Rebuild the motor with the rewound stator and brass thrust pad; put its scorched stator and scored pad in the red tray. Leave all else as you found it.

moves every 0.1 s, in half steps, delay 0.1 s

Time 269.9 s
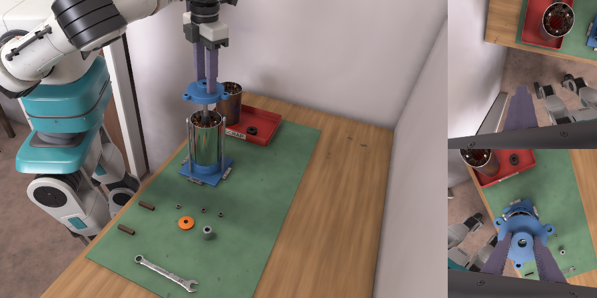C541 R490610438500600500557499418043e452544373 L473613534500600500492500400000e422557588

R500494500
hold
R500498500
R500504500
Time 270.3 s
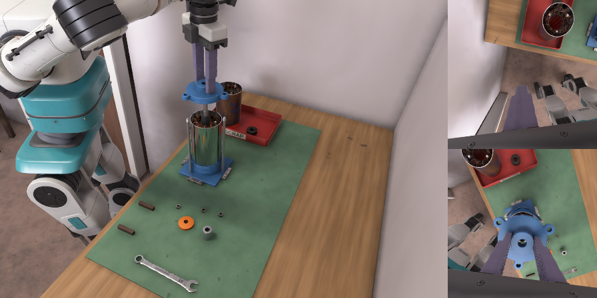C541 R490611438500600500557500418043e452544374 L473613534500600500492500400000e422557588

R500512500500502500500
R502520500
R502526500
R500528500
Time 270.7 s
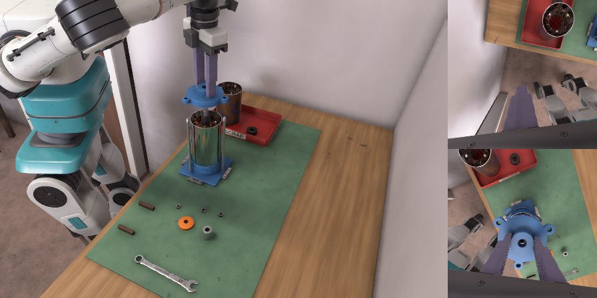C541 R490614438500600500557500418043e453545373 L473613534500600500492500400000e422557588

R498530498
R498530500
R498530500
R500530500
